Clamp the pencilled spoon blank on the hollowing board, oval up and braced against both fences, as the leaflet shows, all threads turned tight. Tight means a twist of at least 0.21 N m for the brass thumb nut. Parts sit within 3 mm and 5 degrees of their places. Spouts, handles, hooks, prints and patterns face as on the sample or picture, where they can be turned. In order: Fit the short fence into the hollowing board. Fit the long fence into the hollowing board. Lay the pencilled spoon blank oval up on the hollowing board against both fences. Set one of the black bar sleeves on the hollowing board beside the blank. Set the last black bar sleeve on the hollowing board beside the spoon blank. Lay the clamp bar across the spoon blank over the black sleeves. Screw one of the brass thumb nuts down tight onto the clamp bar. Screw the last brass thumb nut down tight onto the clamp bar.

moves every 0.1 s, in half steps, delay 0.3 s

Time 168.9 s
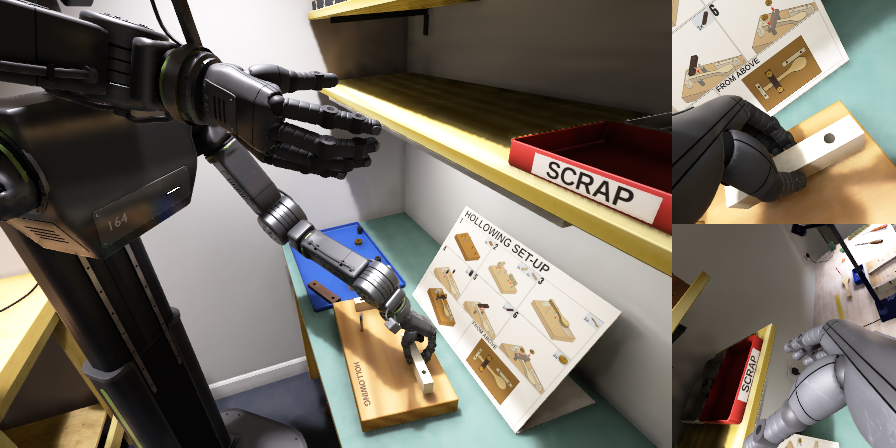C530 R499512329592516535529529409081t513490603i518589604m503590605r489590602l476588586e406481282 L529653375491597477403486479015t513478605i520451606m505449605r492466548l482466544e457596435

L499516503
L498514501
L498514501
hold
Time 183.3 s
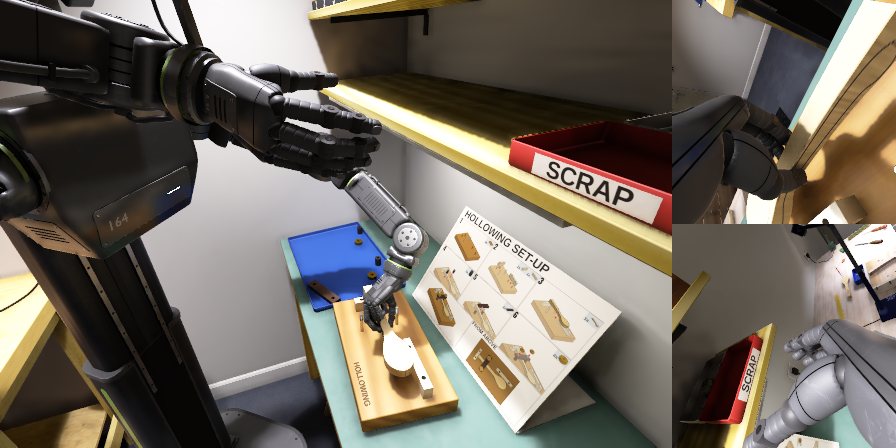C530 R499513329592516535529529409081t513490603i518589604m503590605r489590602l476588586e406481282 L513645391514591461598494520014t514476605i521449605m506449605r492464547l481465543e485567455

hold
hold
L497508499498502501500
L497518499494504502500
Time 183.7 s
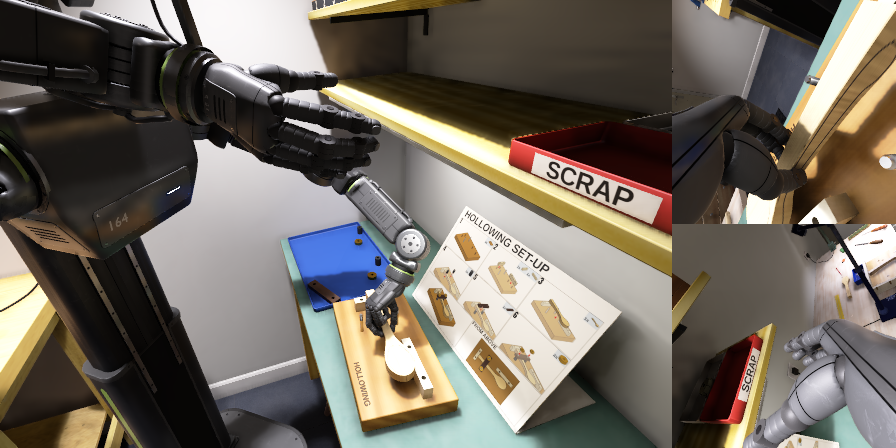C530 R499512330592516535529529409081t513490603i518589604m503590605r489590602l476588586e406481282 L514648391514591461598494519014t514476605i521449605m506449605r492464547l481465543e485568453

L497530499
L497536499
L496538501
L496534501
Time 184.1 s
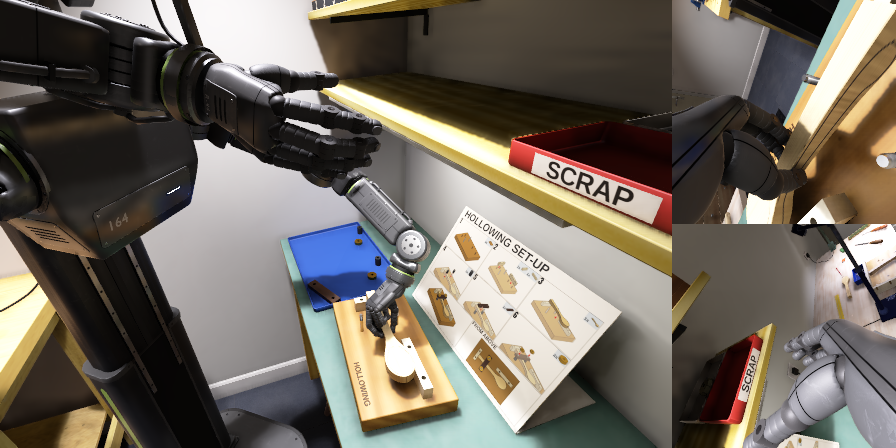C530 R499513329592516535529529409081t513490603i518589604m503590605r489590602l476588586e406481282 L514649391513591460598494518014t514476605i521449605m506449605r492464547l481465543e484569452

L497528503
L499520503
L500514504
L501508504
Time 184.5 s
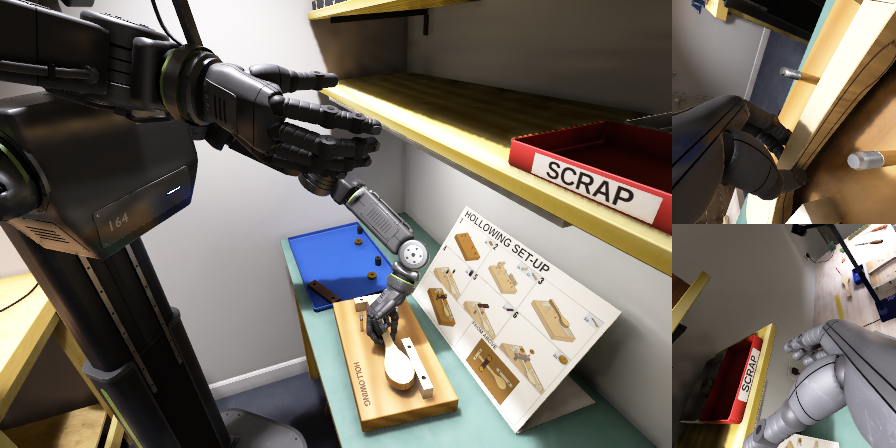C530 R499512329592516535529529409081t513490603i518589604m503590605r489590602l476588586e406481282 L514656391512590458598495518014t514476605i521449605m506449605r492464547l481465543e483573447

L502504506
L502500506t501480493
L500500506
hold
